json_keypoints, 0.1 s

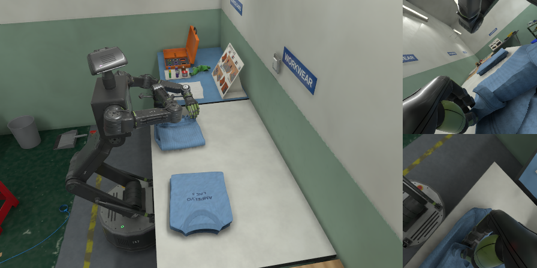R 248 147 53, 4 -57 -82, -5 82 -57, 1, tips 14 33 125, 21 48 125, 5 50 126, -13 49 123, -28 49 109. L 462 157 55, 11 -63 -77, -5 77 -64, 2, tips 15 -37 125, 21 -55 126, 2 -53 127, -13 -49 123, -28 -49 109. Base. Camera 289 -1471 1173, 11 78 -61, 99 -16 -2
{"right": {"points": [242.4, 215.8, 151.1, 248.2, 138.6, 58.9, 247.2, 155.9, 46.7], "thumb": [14.0, 33.0, 125.1], "index": [21.4, 48.3, 125.0], "middle": [4.5, 50.3, 125.7], "ring": [-13.3, 48.6, 122.8], "little": [-28.0, 49.2, 109.3]}, "left": {"points": [448.5, 232.9, 147.1, 461.3, 165.8, 47.9, 462.4, 149.0, 61.8], "thumb": [14.6, -37.1, 124.6], "index": [21.4, -55.0, 126.0], "middle": [2.2, -52.9, 126.6], "ring": [-13.3, -49.1, 122.6], "little": [-27.9, -49.1, 109.1]}, "base": [0.0, 0.0, 0.000]}

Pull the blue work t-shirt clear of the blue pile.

{"right": {"points": [241.8, 218.4, 150.1, 247.5, 141.6, 57.6, 246.5, 157.9, 46.1], "thumb": [19.9, 75.0, 104.0], "index": [18.1, 27.2, 114.3], "middle": [5.0, 38.9, 119.5], "ring": [-12.8, 46.6, 121.9], "little": [-27.9, 49.1, 109.3]}, "left": {"points": [449.1, 234.7, 146.9, 461.9, 166.9, 48.2, 463.0, 151.5, 61.0], "thumb": [20.0, -75.7, 104.5], "index": [19.2, -32.7, 115.3], "middle": [4.5, -40.1, 119.1], "ring": [-12.4, -47.3, 122.0]}}
